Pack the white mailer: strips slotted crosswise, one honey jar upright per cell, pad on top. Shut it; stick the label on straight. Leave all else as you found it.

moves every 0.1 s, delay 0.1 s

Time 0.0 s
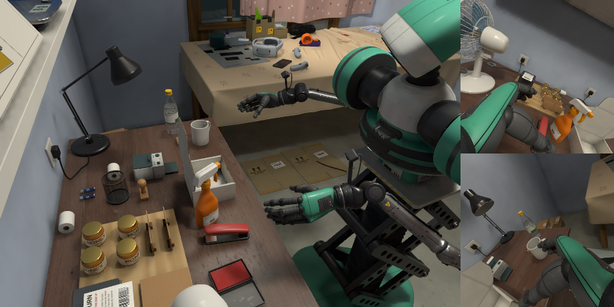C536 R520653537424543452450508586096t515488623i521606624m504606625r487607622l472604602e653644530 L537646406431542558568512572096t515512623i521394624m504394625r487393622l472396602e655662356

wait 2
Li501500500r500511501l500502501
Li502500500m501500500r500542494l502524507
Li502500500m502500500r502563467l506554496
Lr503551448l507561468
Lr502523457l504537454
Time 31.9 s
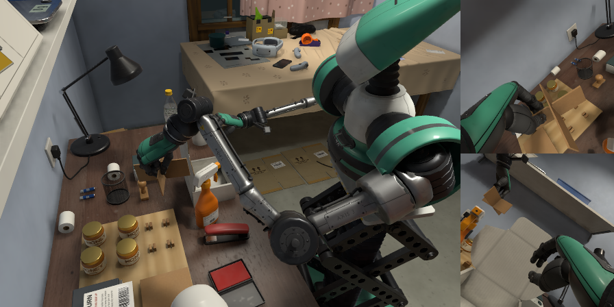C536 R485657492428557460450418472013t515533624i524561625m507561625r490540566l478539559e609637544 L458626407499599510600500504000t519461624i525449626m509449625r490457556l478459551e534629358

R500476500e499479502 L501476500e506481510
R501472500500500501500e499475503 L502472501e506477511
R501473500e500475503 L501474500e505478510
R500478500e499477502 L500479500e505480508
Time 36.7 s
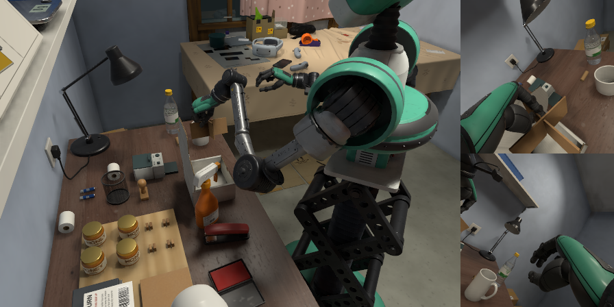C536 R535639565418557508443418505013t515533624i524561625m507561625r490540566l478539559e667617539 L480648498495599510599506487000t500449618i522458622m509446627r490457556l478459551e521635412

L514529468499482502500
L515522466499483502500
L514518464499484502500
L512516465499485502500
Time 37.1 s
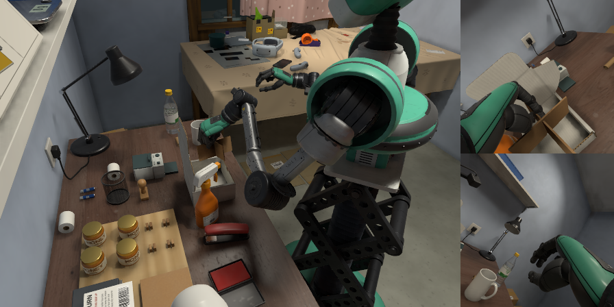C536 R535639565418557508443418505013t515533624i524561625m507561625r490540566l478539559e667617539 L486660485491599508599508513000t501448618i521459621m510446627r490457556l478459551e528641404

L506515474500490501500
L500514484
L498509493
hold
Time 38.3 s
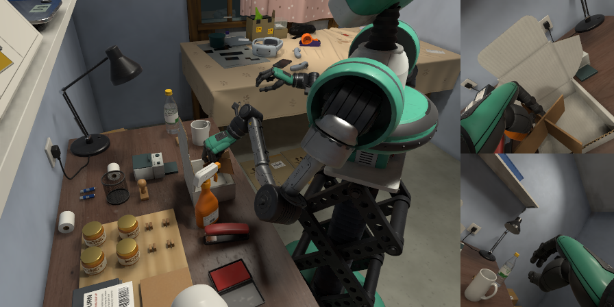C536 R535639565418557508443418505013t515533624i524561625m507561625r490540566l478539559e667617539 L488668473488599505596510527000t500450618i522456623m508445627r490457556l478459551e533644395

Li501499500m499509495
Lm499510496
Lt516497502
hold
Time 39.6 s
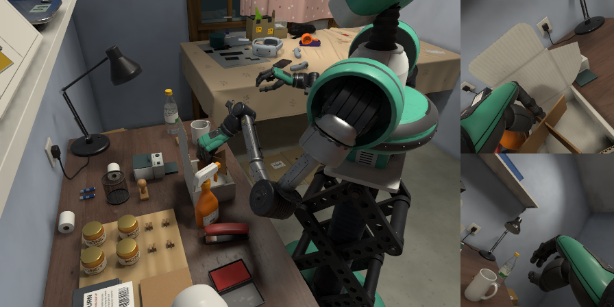C536 R535639565418557508443418505013t515533624i524561625m507561625r490540566l478539559e667618539 L482668476488599505596510527000t500452620i522459622m508446628r490457556l478459551e530643398

L495524503e504502500
L500530500e507504496
L502529499e507504496
L503524498e506503496
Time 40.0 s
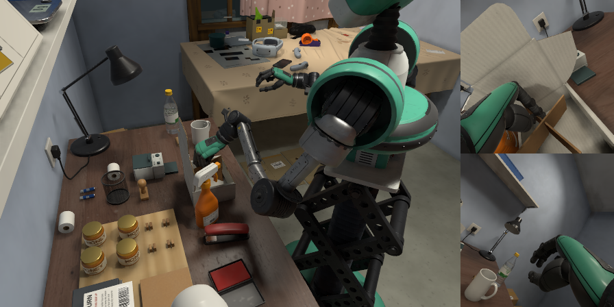C536 R535639565418557508443418505013t515533624i524561625m507561625r490540566l478539559e667617539 L479678478488599505596510527000t500452620i522459622m508446628r490457556l478459551e531643400

L505519497
L506515497
L505511498
L503506499
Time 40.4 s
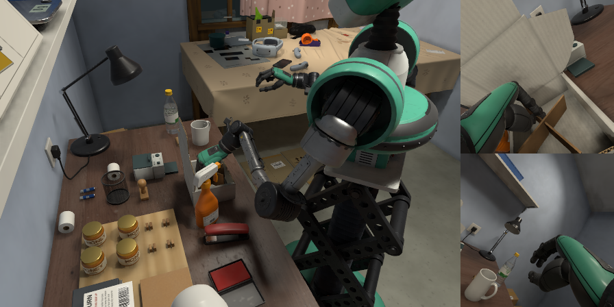C536 R535639565418557508443418505013t515533624i524561625m507561625r490540566l478539559e667617539 L481686477488599506596510527000t500452620i522459622m508446628r490457556l478459551e533644398

hold
L500500500
hold
Lt516498502
Lt516499502i501497501m498509495r500500501
Lt516500503m498508496r500500502l500500501
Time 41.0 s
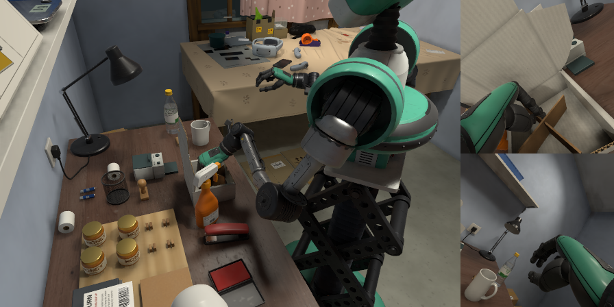C536 R535639565418557508443418505013t515533624i524561625m507561625r490540566l478539559e667617539 L482687477488599506596510527000t500452620i522459622m508446628r490457556l478459551e534645398

Ll501500502
Lt516501502r500501503l501501502
Lt516501502i501497501m499507496l501501502
Lr500501502l500501502
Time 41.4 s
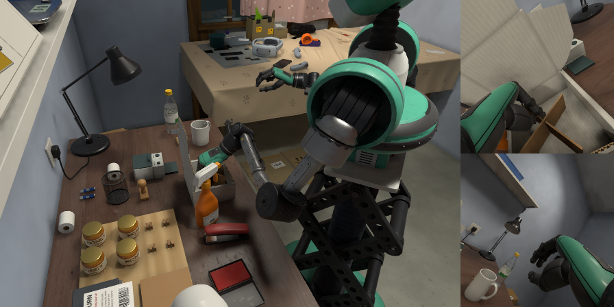C536 R535639565418557508443418505013t515533624i524561625m507561625r490540566l478539559e667617539 L482687477488599506596510527000t500454621i522458622m507446628r490458558l479459553e534645398

Lr500500502
Lt513498502i501497502m499507497l500500501
Lt508494500m499506498r500500501l501500501
Lt507493499
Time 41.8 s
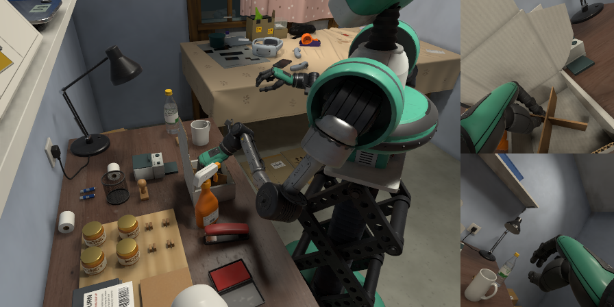C536 R535639565418557508443418505013t515533624i524561625m507561625r490540566l478539559e667617539 L482687477488599506596510527000t507462624i523455624m507447627r490459561l478460555e534645398

Lm499505498r500501501
hold
Lt505495499i500502499m500504498
L501503499501498499500t502498500i500501500m500501499r500499500
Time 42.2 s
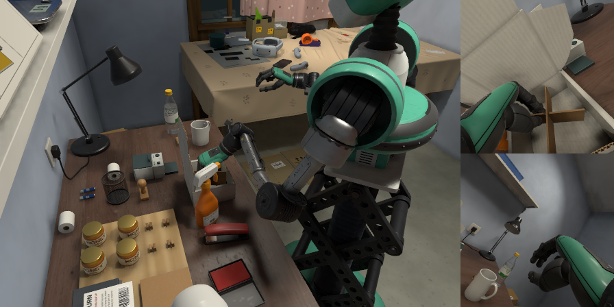C536 R535639565418557508443418505013t515533624i524561625m507561625r490540566l478539559e667617539 L482687477488599506596510527000t508462625i524452625m507447628r490459562l479460556e534645398

L502505497502497498500t500501500i500499500m500499500
L503507496502496497500t500501500m500499500
L503507496502496497500t500502500i501496501m500498500
L503506497502496497500t501502500i501494501m500497500
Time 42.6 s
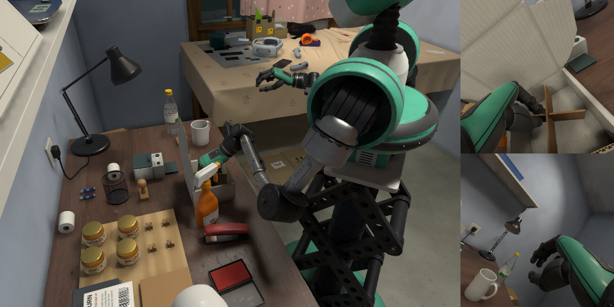C536 R535639565418557508443418505013t515533624i524561625m507561625r490540566l478539559e667617539 L483689476490599507595507531000t507464625i523453625m507446628r490459562l479460556e535645398

L502505498501497498500t502505500i501492501m499494499
L501503499t504506500i501488500m499492498r500500502l500500502
Lt505503499i500493499m499495498l500501502
Lt505500500i500491500l500501503
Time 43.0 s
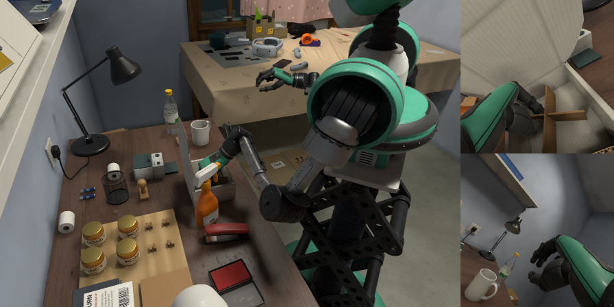C536 R535639565418557508443418505013t515533624i524561625m507561625r490540566l478539559e667617539 L483691475493599508594504535009t509468625i524448626m506440627r490459562l479460556e536646398

Lt503499500i500494500m500500499r500500502l500500502
Lt502499500m500501499l500500502
Lr500501501
Lr500501501
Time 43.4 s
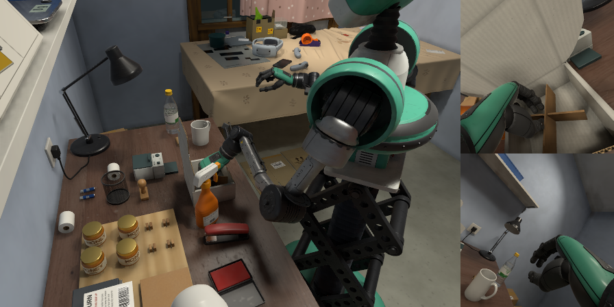C536 R535639565418557508443418505013t515533624i524561625m507561625r490540566l478539559e667617539 L484691475493599508594504535015t514468625i524439625m506438625r490459565l479461559e536646398

hold
Lt500497500i500502500m500502500
L501500498501501499500t500495500i500505500m500504500
L501500496501502498500m500504500
L501500495501503498500t500495500i500505500m500504500
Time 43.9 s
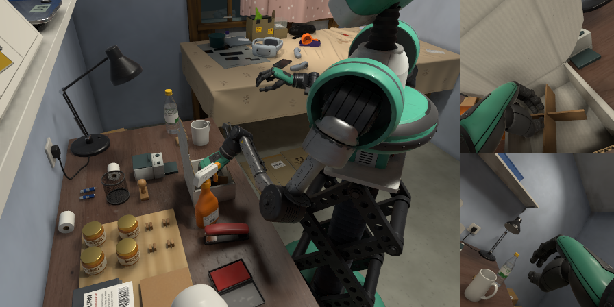C536 R535639565418557508443418505013t515533624i524561625m507561625r490540566l478539559e667617539 L484691475493599509594503535010t515465624i524440625m506440625r490460566l479461560e536646397

L501501495500503498500t500495500i500505500m500504500
L501501497500502499500i500505500m500505500
L501500498500502499500t500499500i500501500m500501500
Lt501494498i499501499m500502499r500500499l500500499
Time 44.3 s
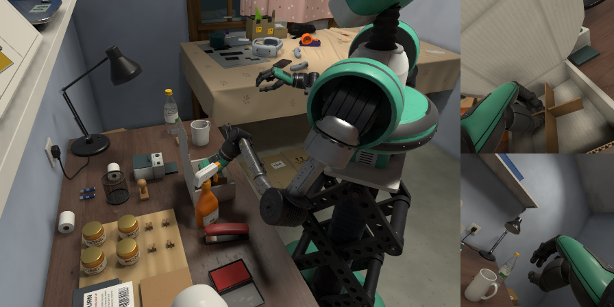C536 R535639565418557508443418505013t515533624i524561625m507561625r490540566l478539559e667617539 L484691473496599510595501531001t515461625i524446626m506444626r490460566l479461560e536646394

Lt501489496i498503498m500504497r500500497l501500497
Lt501487495i498505498m500505497
Lr500500497l501499497
L500500500i499507498m499506498r500500497l501500497
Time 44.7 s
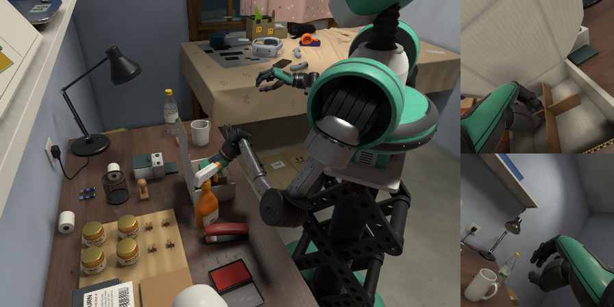C536 R535639565418557508443418505013t515533624i524561625m507561625r490540566l478539559e667617539 L484691473497599510595500530000t515459624i523446625m506445625r490460563l479461557e536646394

Ll500500498
Lr500500497l500500498
hold
Lt501488496r500499497l500499498
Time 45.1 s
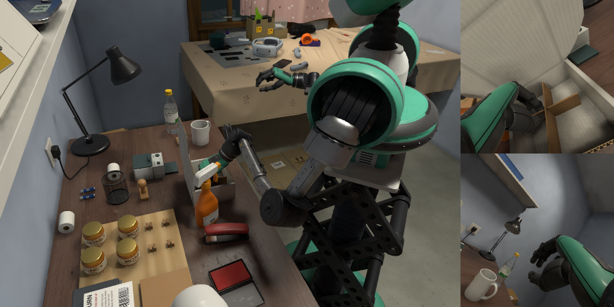C536 R535639565418557508443418505013t515533624i524561625m507561625r490540566l478539559e667617539 L484691473497599510595500530000t515460624i523447625m506445625r490460560l479460554e536646394

L500500501500497500500
L501500502500494500500
L501500503500493500500r499499499l500499498
L501500503500492500500
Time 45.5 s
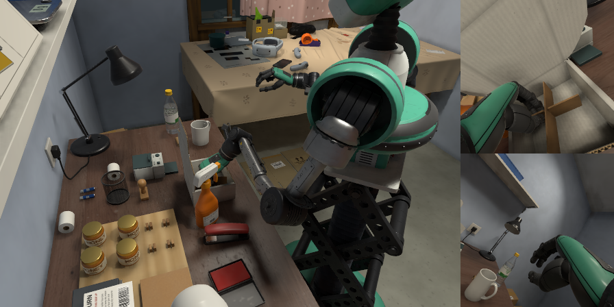C536 R535639565418557508443418505013t515533624i524561625m507561625r490540566l478539559e667617539 L485691473496599510594500535000t515460624i523447625m506445625r490459557l479459552e537646395

L501500503500492500500
L501500503500492500500i499505498r500499499
L501500503500492500500
L501500503500491500500
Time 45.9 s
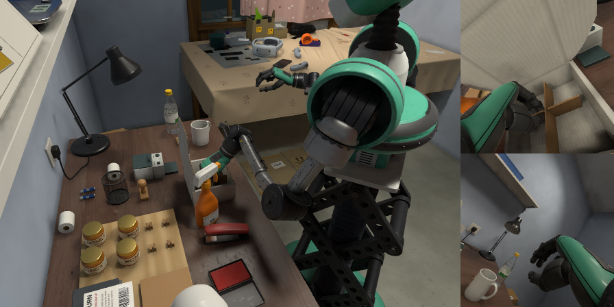C536 R535639565418557508443418505013t515533624i524561625m507561625r490540566l478539559e667617539 L485691475495599509589500546000t515460624i523447625m506445625r490458556l478459551e538647400

L501500503500491500500
L501500503500492500500
L501500502500495500500
L500500501500497500500
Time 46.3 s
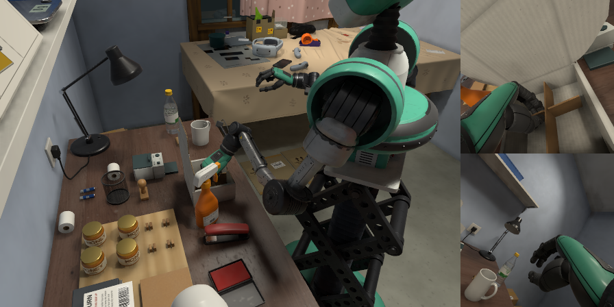C536 R535639565418557508443418505013t515533624i524561625m507561625r490540566l478539559e667617539 L485691476494599509583500556000t514460624i524447625m506445625r490457556l478459551e539647405

L500500501500500500500e497499500
L499500500500502500500e496499497
L499500499500505500500e497499494
L499500499500507500500
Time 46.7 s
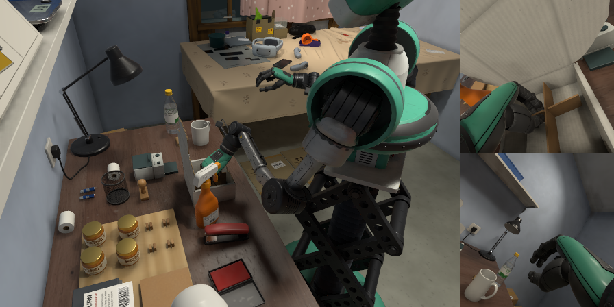C536 R535639565418557508443418505013t515533624i524561625m507561625r490540566l478539559e667618539 L485691476494599509583500555000t515460624i524447625m506445625r490457556l478459551e538647406

L499500499500508500500
L499500499500508500500
L498500499500508500500
L499500500500508500500
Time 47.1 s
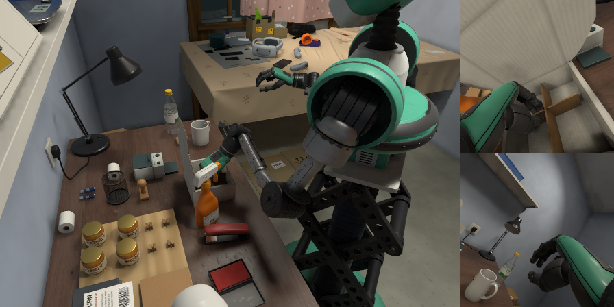C536 R535639565418557508443418505013t515533624i524561625m507561625r490540566l478539559e667617539 L485691476495599509589500545000t515460624i524447625m506446625r490457556l478459551e537646402

L499500500500508500500
L499500499500507500500
hold
hold
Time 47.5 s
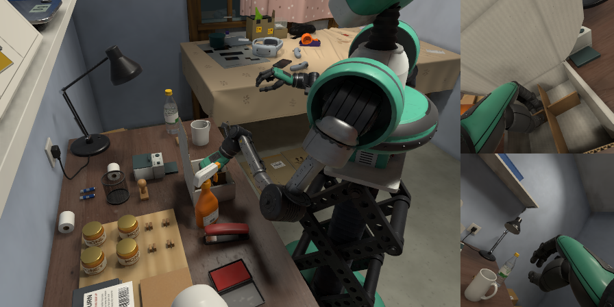C536 R535639565418557508443418505013t515533624i524561625m507561625r490540566l478539559e667617539 L484691476496599509593500536000t515460624i524447625m506446625r490457556l478459551e536646399

hold
Lt500494498i499503499m500502499
Lt501500500i500501500m500501500
Lt500501500i500499500m500499500
Lt500501500i500498500m500498500
Lt500502500i500497500m500497500
Lt500503500i500497500m500497500
Lt500508500i500492500m500492500r500500503l500500502
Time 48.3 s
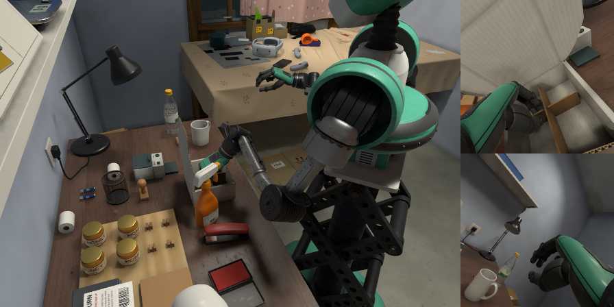C536 R535639565418557508443418505013t515533624i524561625m507561625r490540566l478539559e667617539 L484691476496599509593500536003t515462625i524444626m506444625r490457556l478459551e536646398

Lt500513500i500487500m500487500r500501504l500501503
Lt500517500i500483500m500483500r500503504l501502506
Lt500518500i500482500m501482500r500502505l500501504
Lt500516500i500485500m501485500r500501505l500500503
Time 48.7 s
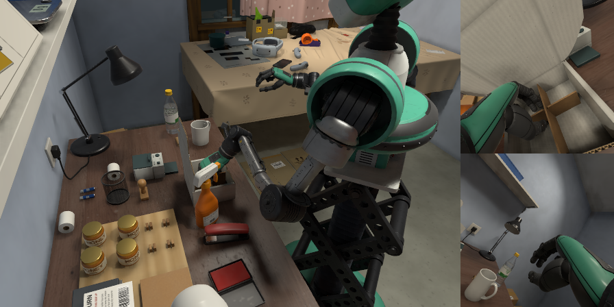C536 R535639565418557508443418505013t515533624i524561625m507561625r490540566l478539559e667617539 L484691476496599509593500536029t515475625i524431626m506430625r490459560l478460554e536646398

Lr500500504l500500502
hold
Lr500500502l500500502
hold
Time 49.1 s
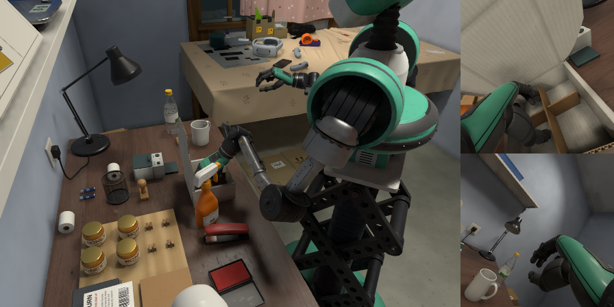C536 R535639565418557508443418505013t515533624i524561625m507561625r490540566l478539559e667617539 L484691476496599509593500536059t515490625i524417626m507416625r490460565l478460558e536646398

Ll501500501
L500494500
L500484500
L501471501l500501500
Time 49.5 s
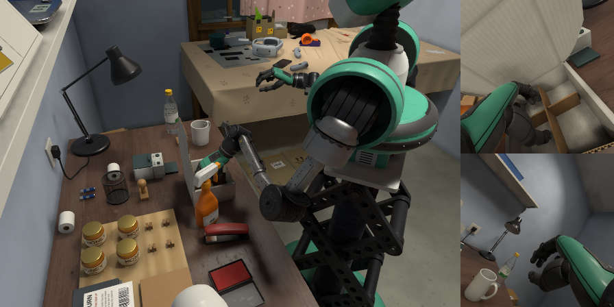C536 R535639565418557508443418505013t515533624i524561625m507561625r490540566l478539559e667617539 L484690476496599510593500536060t515491625i524416626m507416625r490460566l479460559e536646398

L504460503e491496504
L507452507501503501500e489495505
L508447509503507502500e489495504
L508446510505511504500e489494501
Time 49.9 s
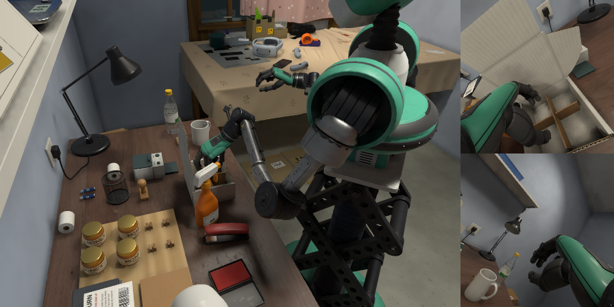C536 R535639565418557508443418505013t515533624i524561625m507561625r490540566l478539559e667618539 L486672478495599511594501533060t515491625i524416626m507416625r490460566l479461559e533644399

L506447510506514505500e488493497
L503450509506516506500e487492494
L500452508507517507500
L496452505506518507500
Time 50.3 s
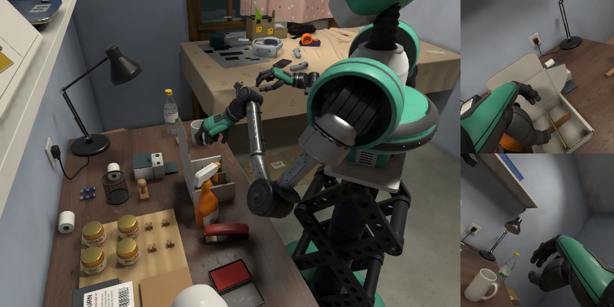C536 R535639565418557508443418505013t515533624i524561625m507561625r490540566l478539559e667617539 L488650482491597521599507513060t515491625i524416626m507416625r490460566l479461559e528642398

L490451501505518507500
L481452495503516506500
L472456488501513506500e479482486
L464463481499511505500
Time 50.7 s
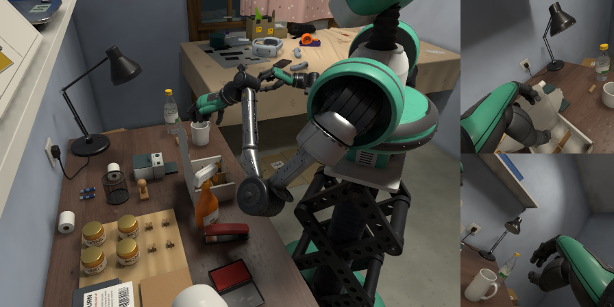C536 R535639565418557508443418505013t515533624i524561625m507561625r490540566l478539559e667617539 L482629482487595529598516489060t515491625i524416626m507416625r490460566l479461559e522637395

L459472476496508504500
L456482473495507503500
L454491470494506503500
L455502468494506502500
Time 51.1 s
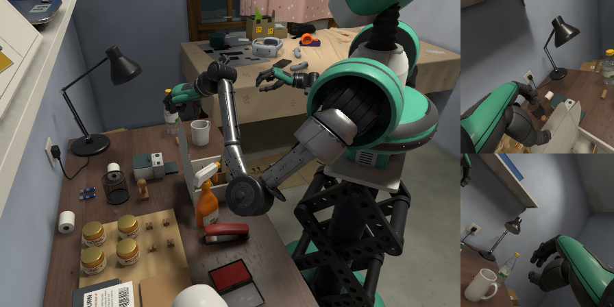C536 R535639565418557508443418505013t515533624i524561625m507561625r490540566l478539559e667618539 L465619471486596525595521475060t515491625i524416626m507416625r490460566l479461559e514629387

L456511468493506502500
L459519468493506501500
L461524468493505500500
L463529469493505500500
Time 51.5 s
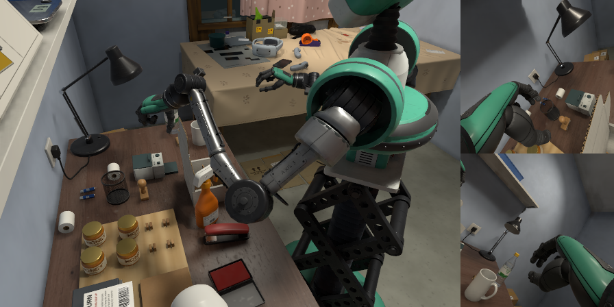C536 R535639565418557508443418505013t515533624i524561625m507561625r490540566l478539559e667617539 L446625458486598516592519465060t515491625i524416626m507416625r490460566l479461559e513624378

L464531470493505501500
L465532471492504502500
L465533471490503502500
L466535472489503502500
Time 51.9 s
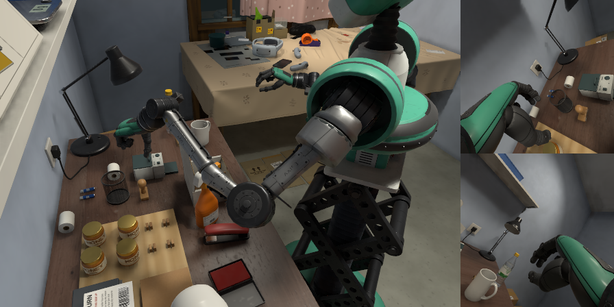C536 R535639565418557508443418505013t515533624i524561625m507561625r490540566l478539559e667617539 L431638444486599506589515457060t515491625i524416626m507416625r490460566l479461559e514622372

L467535473489503503500
L468535473488503504500
L468536473487502504500
L468537474487502504500
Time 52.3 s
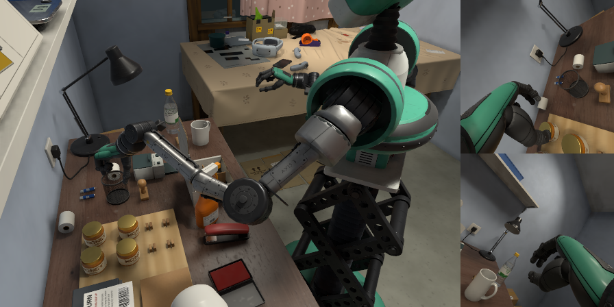C536 R535639565418557508443418505013t515533624i524561625m507561625r490540566l478539559e667617539 L416653432482598490586511450060t515491625i524416626m507416625r490460566l479461559e512620373

L469538475486502505500
L472540477487502505500
L475541480489502504500
L482538486493501503500
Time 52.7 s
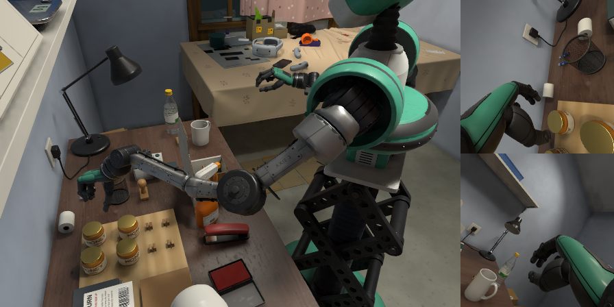C536 R535639565418557508443418505013t515533624i524561625m507561625r490540566l478539559e667618539 L403669420476593473584506447060t515491625i524416626m507416625r490460566l479461559e509620380

L491530493496500502500
L497520498
L500509501
hold
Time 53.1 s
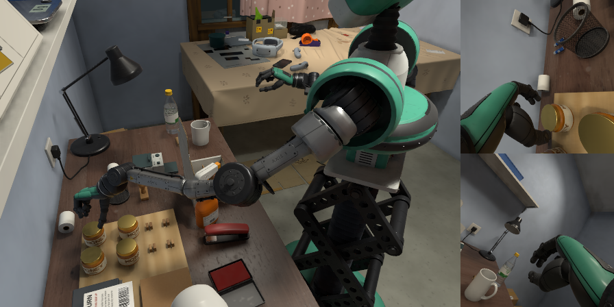C536 R535639565418557508443418505013t515533624i524561625m507561625r490540566l478539559e667618539 L399680417475591468584504446060t515491625i524416626m507416625r490460566l479461559e507620387

hold
hold
Lt500501500i500498500m500501500
Lt500505501i498493501m499511498
Lt500513500i495486500m498532479
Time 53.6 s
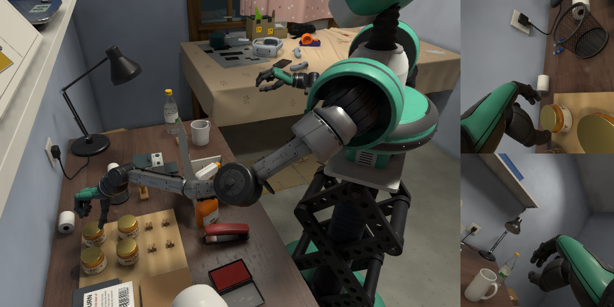C536 R535639565418557508443418505013t515533624i524561625m507561625r490540566l478539559e667618539 L399680417474591468584505446061t515491625i524415626m507416625r490460566l479461559e507621387

Lt500518499i494483499m499537460
Lt500516497i493486497m501525456
Lt500509498m501509472
Li498497499
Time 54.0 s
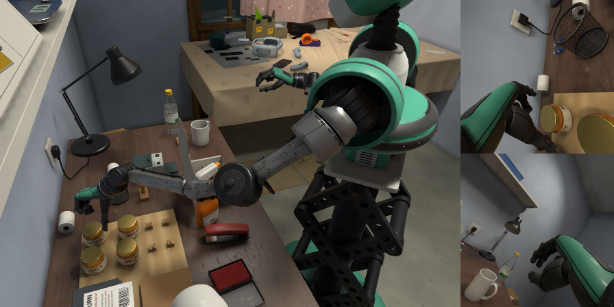C536 R535639565418557508443418505013t515533624i524561625m507561625r490540566l478539559e667618539 L399680417474591468584505446070t515511623i516396624m506455581r490460566l479461559e507621387

Lm500501496
hold
hold
L500500498500501500500t500495502i500505502
L500501496t500489502i500511502
